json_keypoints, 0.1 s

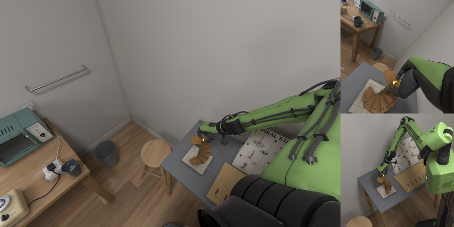R 396 -394 241, 1 0 -100, 95 31 1, 15, tips 16 27 124, 15 68 125, 7 45 69, -11 42 62. Base. Head -29 46. Camera 121 -39 859, 61 -33 -72, -48 -88 0
{"arm": {"points": [394.8, -394.0, 361.3, 379.8, -399.5, 241.1, 412.9, -388.7, 241.5], "thumb": [15.6, 26.6, 124.2], "index": [15.5, 67.9, 125.1], "middle": [6.7, 45.0, 69.2], "ring": [-10.7, 41.8, 61.7]}, "base": [0.0, 0.0, 0.000], "head": [-0.499, 0.801]}

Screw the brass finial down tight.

{"arm": {"points": [394.8, -393.8, 361.4, 379.9, -399.3, 241.2, 412.7, -388.6, 241.6], "thumb": [4.4, 27.7, 124.1], "index": [25.1, 65.8, 125.0], "middle": [6.7, 45.0, 68.8], "ring": [-10.7, 41.8, 61.8]}}
